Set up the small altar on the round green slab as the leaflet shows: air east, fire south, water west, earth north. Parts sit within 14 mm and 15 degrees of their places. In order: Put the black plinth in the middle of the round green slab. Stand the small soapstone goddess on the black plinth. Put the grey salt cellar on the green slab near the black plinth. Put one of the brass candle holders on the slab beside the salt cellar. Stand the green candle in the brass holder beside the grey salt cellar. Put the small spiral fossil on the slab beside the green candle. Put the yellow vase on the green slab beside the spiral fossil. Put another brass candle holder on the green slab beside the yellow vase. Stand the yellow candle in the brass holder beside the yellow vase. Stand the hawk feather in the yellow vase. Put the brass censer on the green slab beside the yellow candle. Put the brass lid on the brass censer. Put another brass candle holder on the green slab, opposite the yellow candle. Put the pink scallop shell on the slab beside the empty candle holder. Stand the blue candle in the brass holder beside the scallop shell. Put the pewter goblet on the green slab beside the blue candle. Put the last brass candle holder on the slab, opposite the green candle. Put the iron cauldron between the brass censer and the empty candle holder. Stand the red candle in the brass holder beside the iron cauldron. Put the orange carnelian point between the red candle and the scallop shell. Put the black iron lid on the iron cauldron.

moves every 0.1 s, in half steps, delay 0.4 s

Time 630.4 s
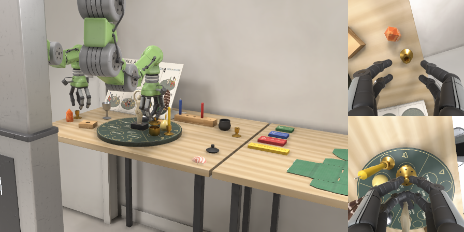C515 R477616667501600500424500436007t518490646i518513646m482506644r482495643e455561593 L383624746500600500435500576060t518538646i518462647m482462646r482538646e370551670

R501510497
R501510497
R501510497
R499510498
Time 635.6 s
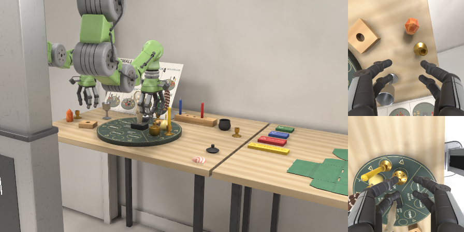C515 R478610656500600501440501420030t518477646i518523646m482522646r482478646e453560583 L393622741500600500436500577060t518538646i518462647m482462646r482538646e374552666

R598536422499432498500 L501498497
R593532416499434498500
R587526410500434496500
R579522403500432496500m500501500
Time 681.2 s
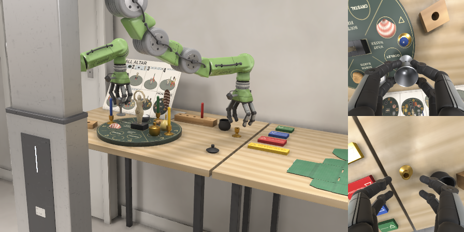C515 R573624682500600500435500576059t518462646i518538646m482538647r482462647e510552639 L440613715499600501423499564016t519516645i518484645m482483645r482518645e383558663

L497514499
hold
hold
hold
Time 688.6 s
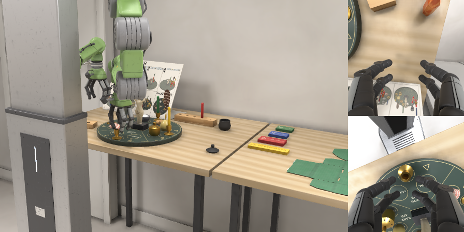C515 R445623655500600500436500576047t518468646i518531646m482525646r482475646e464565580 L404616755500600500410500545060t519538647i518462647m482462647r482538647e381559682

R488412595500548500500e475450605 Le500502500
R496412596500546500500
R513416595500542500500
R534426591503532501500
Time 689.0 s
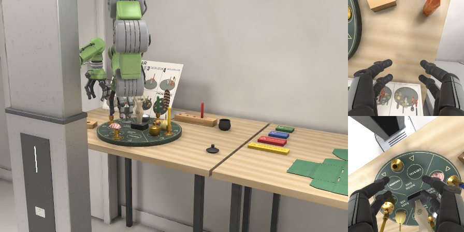C515 R444609665500600500451500587069t518457646i518542646m482542647r482458647e461565592 L404616755500600500410500545060t519538647i518462647m482462647r482538647e381559681

R564440583503516501500
R591458574502502499500
R610480556502488499500
R622496540502478499500
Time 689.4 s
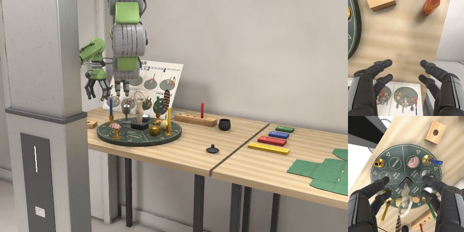C515 R444591686500600499483501599070t518457646i518543646m482542647r482458647e456553615 L403616755500600500410500545060t519538647i518462647m482462647r482538647e381559681

R626514527502474499500
R628526517502476499500
R627538508502480499500
R625544502502482499500
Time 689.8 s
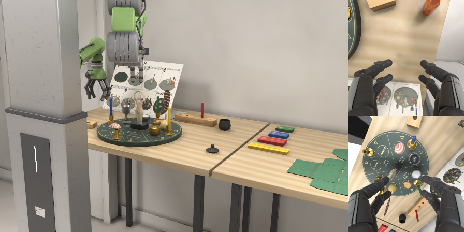C515 R464581704500600499486501599070t518457646i518543646m482542647r482458647e461544632 L403616755500600500410500545060t519538647i518462647m482462647r482538647e381559681

R622550497503484496500
R621554493503484496500
R620558489502486499500
R618560486502488499500
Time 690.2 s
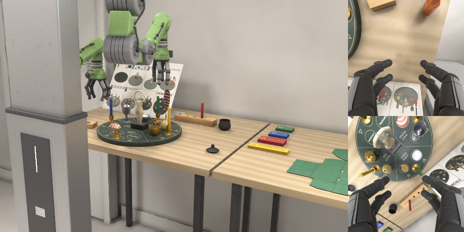C515 R488586707499600499472501596070t518457646i518543646m482542647r482457647e467545637 L403616755500600500410500545060t519538647i518462647m482462647r482538647e381559681

R618562486503488496500
R615562485503488496500
R615564485502490499500
R612562484502490499500
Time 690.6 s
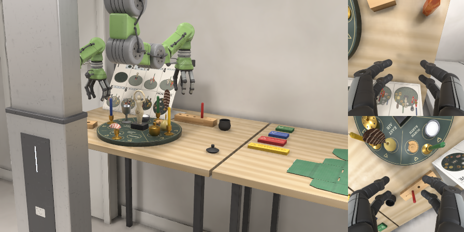C515 R513596707499600499462500593070t518457646i518543646m482542647r482457647e478549641 L403616755500600500410500545060t519538647i518462647m482462647r482538647e381559681

R606558485503490496500
R594554488503490496500
R561542491
R532530496
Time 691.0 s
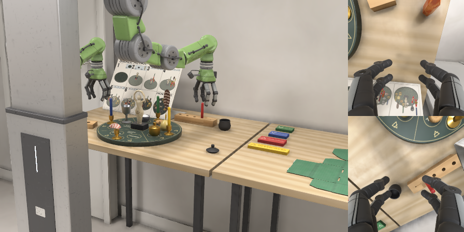C515 R538609704499600499455500589070t518457646i518543646m482542647r482457647e490550645 L404616755500600500410500545060t519538647i518462647m482462647r482538647e381559681

R510518497
hold
hold
R497500499502498499500
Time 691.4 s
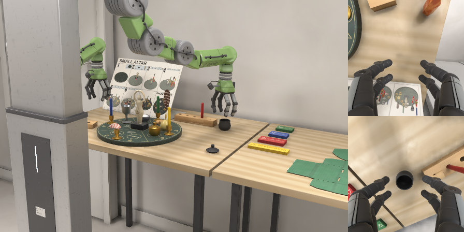C515 R558620702499600499450500587070t518457646i518543646m482542647r482457647e503545649 L404616755500600500410500545060t519538647i518462647m482462647r482538647e381559681

hold
hold
hold
hold
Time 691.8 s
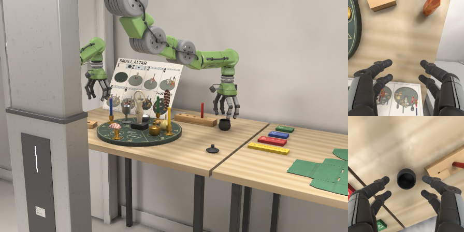C515 R559622702500600500450500587070t518457646i518543646m482542647r482457647e504546649 L404616755500600500410500545060t519538647i518462647m482462647r482538647e381559681

hold
R498498496
hold
R497498495
R498498496
hold
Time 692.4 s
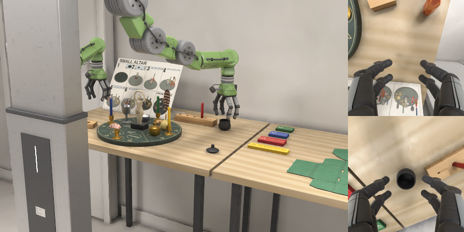C515 R559622702500600500449500586070t518457646i518543646m482542647r482457647e504546649 L404616755500600500410500545060t519538647i518462647m482462647r482538647e381559681

R499496498
hold
R496506497t500506500i500494500m500495500r500505500e501512502
R496522497t500511500i500489500m500489500r500511500e502512504
R495532498t500512500i500488500m500488500r500512500
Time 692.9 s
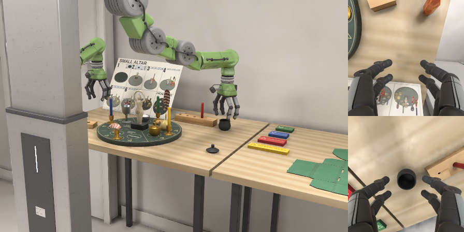C515 R559622702500600500449500586070t518457646i518543646m482542647r482457647e504546649 L404616755500600500410500545060t519538647i518462647m482462647r482538647e381559681

R497532499t500512500i500488500m500488500r500512500
R496526497t500512500i500488500m500488500r500512500
Rt500510500i500488500m500488500r500512500
Rt500503499i500495499m500493498r500506498
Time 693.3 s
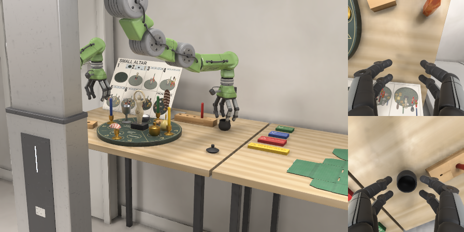C515 R559625702500600500449500586054t518465647i518536646m482536647r482464647e504548649 L404616755500600500410500545060t519538647i518462647m482462647r482538647e381560681

Rt500510496i500485495m500484494r500514495
Rt500517493i500476490m500475489r500523490
R499500498m500475490r500524490
Rr500523491
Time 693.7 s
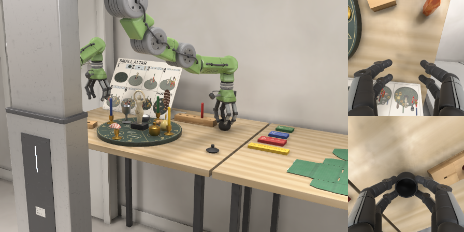C515 R559629702500600500450500586036t518475647i518527647m482527648r482475648e505548650 L404616755500600500410500545060t519538647i518462647m482462647r482538647e381560681

hold
hold
R499480498
R495460498500502500500
R479442500500508500500
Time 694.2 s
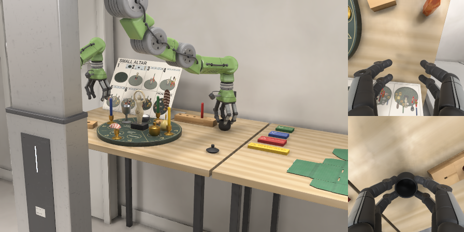C515 R559630702500600500450500586033t519476646i518525646m482525646r482476646e505548650 L404616755500600500410500545060t519538647i518462647m482462647r482538647e381560681

R455436502500518500500
R426428506500530500500
R403424510500538500500
R390426512498544501500
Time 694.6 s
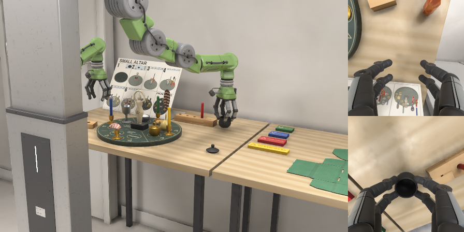C515 R557623702500600500452500588033t519476646i518525646m482525646r482476646e502549648 L404616755500600500410500545060t519538647i518462647m482462647r482538647e381560681

R384430513498546501500
R383436512498540501500
R381442508499530503500
R379448505499520503500
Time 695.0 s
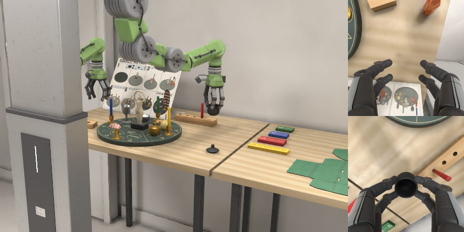C515 R539608704501600501475500597033t519476646i518525646m482525646r482476646e490553644 L404616755500600500410500545060t519538647i518462647m482462647r482538647e381560681

R375454500499512503500
R371462498499502503500
R370468496498494501500
R369472494498486501500
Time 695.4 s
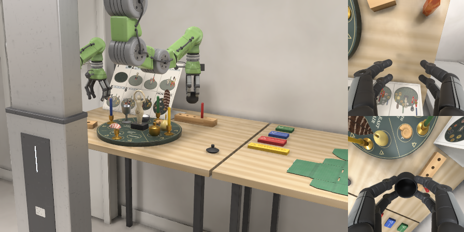C515 R518597706501600501497499600033t519476646i518525646m482525646r482476646e480553641 L404616755500600500410500545060t519538647i518462647m482462647r482538647e381560681

R369478494499478503500
R369484490499472503500
R369488485498468501500
R368494479498464501500
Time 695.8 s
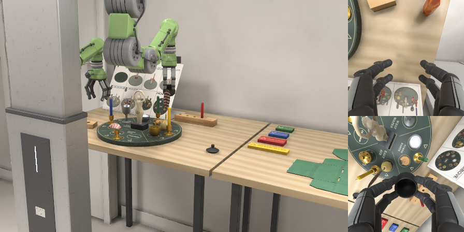C515 R491590705501600501497499600033t519476646i518525646m482525646r482476646e469553636 L403616755500600500410500545060t519538647i518462647m482462647r482538647e381560681

R373502472499464503500
R387520452499464503500
R408538432499466503500
R450558413499474503500
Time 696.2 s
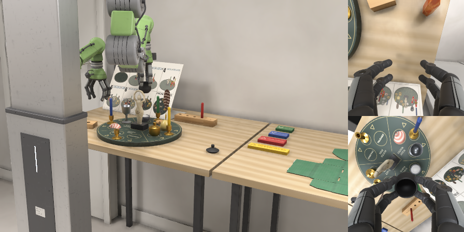C515 R463587703501600500476500597033t519476646i518525646m482525646r482476646e460551631 L403616755500600500410500545060t519538647i518462647m482462647r482538647e381560681

R493572404498482501500
R529578402498492501500
R548578405
R556576407
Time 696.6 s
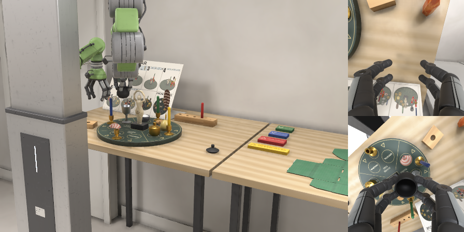C515 R441594690501600501451500587033t519476646i518525646m482525646r482476646e455558618 L403616755500600500410500545060t519538647i518462647m482462647r482538647e381560681

R557574409500502500500
R549564423i501477491m501476491r501523491
R537552439499502498500i501477491m501476491r501522491
R523540462i501477491m501476491r501522491
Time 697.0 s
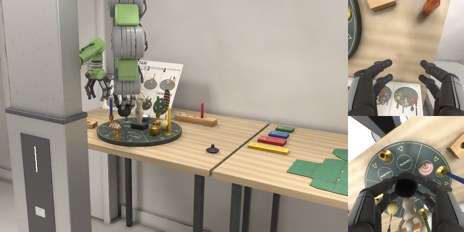C515 R448609673500600500448500586033t519476646i518525646m482525646r482476646e458566602 L404616755500600500410500545060t519538647i518462647m482462647r482538647e381560681

R509526484i501477491m501476491r501523491
R501514497i501477492m501476491r501523492
Ri501477492m501476491r501523492
R499500498t499516494i501478492m501476491r501523492
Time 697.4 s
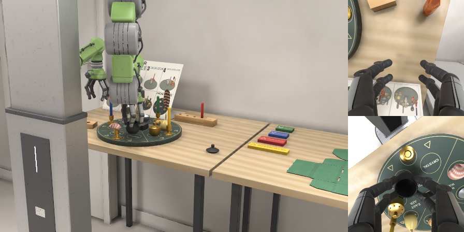C515 R458623657500600500449500586033t519476646i518525646m482525646r482476646e458570581 L404616755500600500410500545060t519538647i518462647m482462647r482538647e381560682

Ri501478491m501477491r501523491
Rt499512496i501483494m501482494r501517494
R499502498t500504499i500494499m500494499r500506499
Rt500499500i500501500m500501500r500499500
Rt500499500i500501500m500501500r500499500
Rt500499500i500502500m500502500r500499500
R499500498t500498500i500502500m500502500r500498500
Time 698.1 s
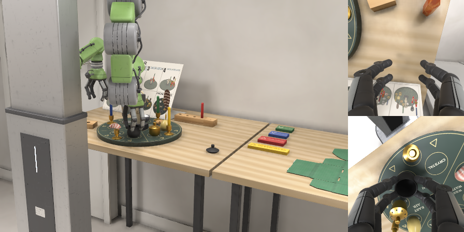C515 R458625657500600500450500586036t519474646i518526646m482527646r482474646e458570580 L404616755500600500410500545060t519538647i518462647m482462647r482538647e381560682

R499492498t500494500i500505500m500505500r500494500
R499476498t500490500i500509500m500509500r500490500
R498460501r500492500
R492456511500502500500t499496500i500504500m500504500r500496500
R484452525500504500500
R471442548500508500500
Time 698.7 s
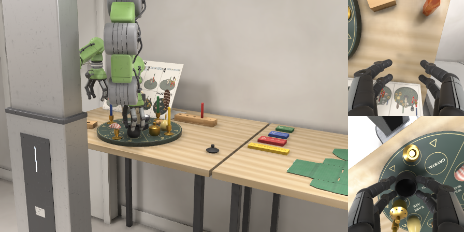C515 R458623657500600500449500586048t519468646i518532646m482532646r482468646e458570581 L404616755500600500410500545060t519538647i518462647m482462647r482538647e381560682

R461428570500510500500
R454418582498512501500
R453412585500514500500
R461412587500516500500
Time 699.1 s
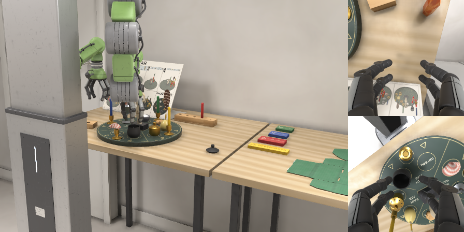C515 R456614661500600500451500587056t518464646i518535646m482536646r482464646e458569584 L404616755500600500410500545060t519538647i518462647m482462647r482538647e381560682

R476416589501518502500
R508428589501524502500
R545444587503528501500e500438580 Le501502502
R585470572503532501500
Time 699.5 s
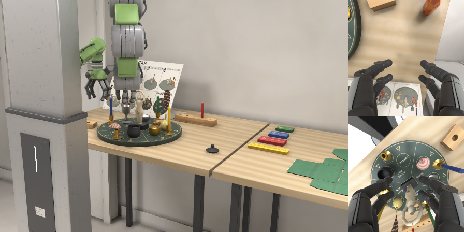C515 R447597679501600500460501592056t518464646i518535646m482536646r482464646e458562605 L404616755500600500410500545060t519538647i518462647m482462647r482538647e381560682

R612494555503532501500
R624514539502530499500
R626522531502530499500e538510536
R627528528502530499500e541502532 Le501502502
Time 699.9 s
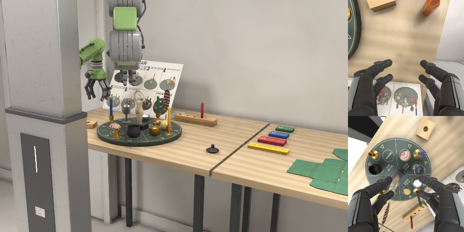C515 R453582699500600499480501598056t518464646i518535646m482536646r482464646e457546627 L403616755500600500410500545060t519538647i518462647m482462647r482538647e381560681

R627530528504528498500e544502535
R626534529504528498500e547508540 Le501496502
R624536530503530496500
R625538532503530496500
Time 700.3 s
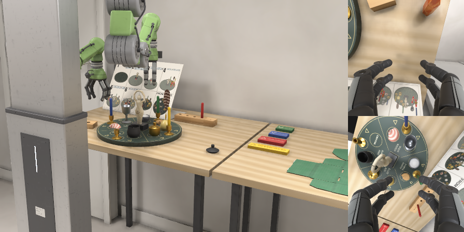C515 R476586707499600499500501600056t518464646i518535646m482536646r482464646e462547634 L404616755500600500410500545060t519538647i518462647m482462647r482538647e381560681

R624540530504530498500
R621540529504528498500
R619540530504528498500
R611540528504528498500
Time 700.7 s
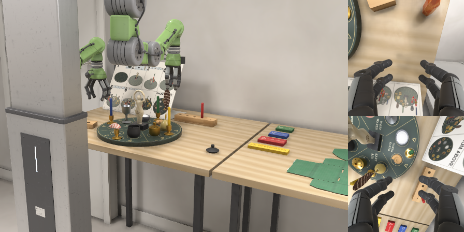C515 R502592714500600499521501598056t518464646i518535646m482536646r482464646e472547643 L403616755500600500410500545060t519538647i518462647m482462647r482538647e381560681

R597536522504524498500
R564530513504516498500
R531524506
R509516500
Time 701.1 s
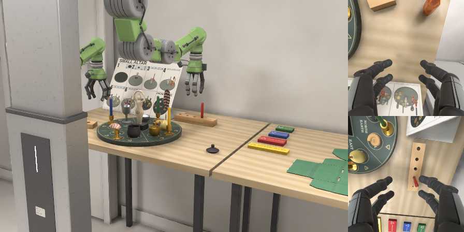C515 R530602722499600499543502590056t518464646i518535646m482536646r482464646e490544657 L404616755500600500410500545060t519538647i518462647m482462647r482538647e381560681

R503506496503502496500
hold
hold
R499500498
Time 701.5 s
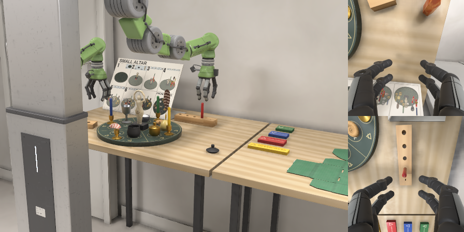C515 R539607724499600499549501587056t518464646i518535646m482536646r482464646e495542660 L404616755500600500410500545060t519538647i518462647m482462647r482538647e381560681

hold
hold
hold
R498516492t500502500i500498500m500497500r500503500
